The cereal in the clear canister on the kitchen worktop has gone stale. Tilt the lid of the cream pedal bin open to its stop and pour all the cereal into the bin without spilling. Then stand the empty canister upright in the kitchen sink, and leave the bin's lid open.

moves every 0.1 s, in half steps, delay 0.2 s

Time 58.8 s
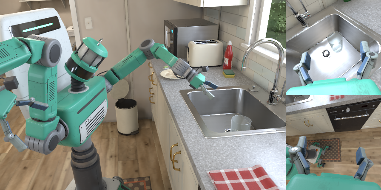C525 R430582382566573519491532406116e414549456 L586627525577555469463500407116e507592618

L504506502
L508508503
hold
hold
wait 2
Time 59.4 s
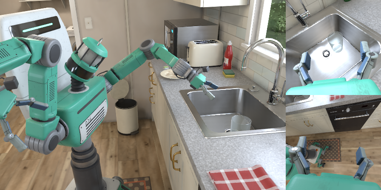C525 R430582382566573519491532406116e414549456 L587627525577555469463500407116e508592618

hold
hold
hold
hold
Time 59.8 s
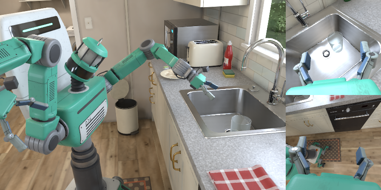C525 R430582382566573519491532406116e414549456 L587627525577555469463500407116e508592618

hold
hold
hold
hold
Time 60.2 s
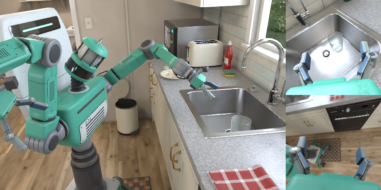C525 R430582382566573519491532406116e414549456 L587627525577555469463500407116e508592618

done
